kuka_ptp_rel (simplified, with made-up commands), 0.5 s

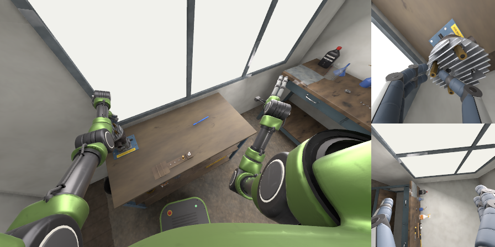R joints 41 10 121 1 -81 0, 548 -614 535, 77 -64 0, 0 0 100, 126, tips 0 -87 139, 12 86 140, -12 85 140. L joints 9 51 35 -25 -105 -39, 721 363 279, 22 3 -97, -84 51 -17, 20, tips 0 19 146, 12 -18 147, -12 -18 146. Torso joints 834. Base. Camera 106 -16 1029, 56 -12 -82, -22 -98 0

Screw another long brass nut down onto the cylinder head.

R: GRIP(125.6)
L: PTP_REL {A1 5.46, A2 -0.11, A3 0.39, A4 35.13, A5 -1.44, A6 52.32}
L: GRIP(20.8)
